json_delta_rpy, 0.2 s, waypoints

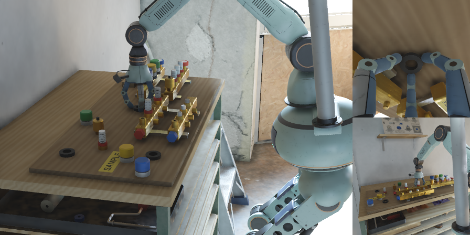R 511 96 30, 0 1 -100, 40 -92 -1, 44, tips 0 -29 147, 26 15 146, -26 15 147. Base. Camera 3 1830 700, 20 -91 -37, -98 -21 0

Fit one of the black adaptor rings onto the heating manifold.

{"arm": {"position": {"x": 0.2, "y": 0.2, "z": -0.2}, "grip": 0.17, "thumb": {"thumb_x": 0.0, "thumb_y": 5.3, "thumb_z": -1.3}, "index": {"index_x": -6.6, "index_y": -3.9, "index_z": -1.8}, "middle": {"middle_x": 6.9, "middle_y": -4.0, "middle_z": -1.8}}, "base": {"forward": -0.1, "left": 0.0, "turn_left": 0.0}}
